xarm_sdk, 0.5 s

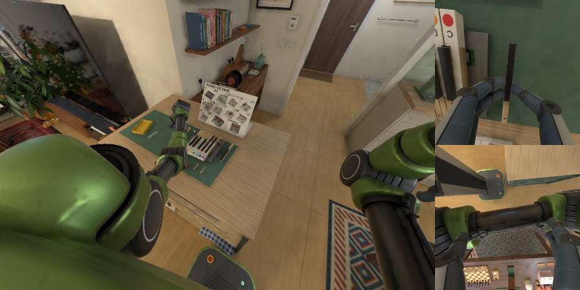R 270 -205 1447, 0 0 -100, 100 0 0, 126, tips 0 -75 146, 12 74 147, -12 74 147. L 617 629 963, 0 -5 -100, -2 100 -5, 7, tips 0 13 145, 12 -11 146, -12 -11 147. Base. Head 30 48. Camera 104 42 1663, 58 33 -75, 50 -87 0
right.set_servo_cartesian([270.3, -205.2, 1447.1, -179.9, 0.1, 90.0])
right.set_gripper_position(850)
right.move_thumb(0.0, -74.8, 145.6)
right.move_index(11.5, 73.6, 146.7)
right.move_middle(-11.5, 73.6, 146.7)
left.set_servo_cartesian([617.3, 629.1, 963.0, -177.1, -0.1, -178.8])
left.set_gripper_position(46)
left.move_thumb(0.0, 13.1, 144.9)
left.move_index(11.5, -10.9, 146.3)
left.move_middle(-11.5, -10.8, 146.5)
base.move(0.0, 0.0, 0.0)
head.move(29.9, 48.0)

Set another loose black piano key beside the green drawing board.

right.set_servo_cartesian([270.3, -205.6, 1447.0, -179.9, 0.0, 90.0])
left.set_servo_cartesian([617.6, 629.4, 935.7, -177.4, 0.1, -178.8])
left.set_gripper_position(0)
left.move_thumb(0.0, 7.6, 143.1)
left.move_index(11.5, -5.7, 144.5)
left.move_middle(-11.5, -5.1, 144.5)
base.move(-0.1, 0.0, 0.0)
